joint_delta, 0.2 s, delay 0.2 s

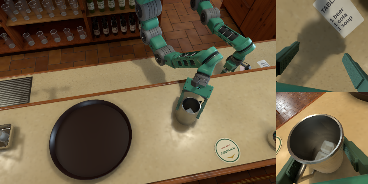R joints 5 17 48 73 97 120 -7, 587 -446 292, 41 -70 -59, -87 -50 0, 80. L joints -21 -11 88 31 53 -139 74, 473 58 53, 0 0 -100, 0 -100 0, 104. Torso joints 306. Base. Camera 751 -812 1029, -43 29 -86, 56 83 0

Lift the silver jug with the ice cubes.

R500552525460471543450491 B500500500
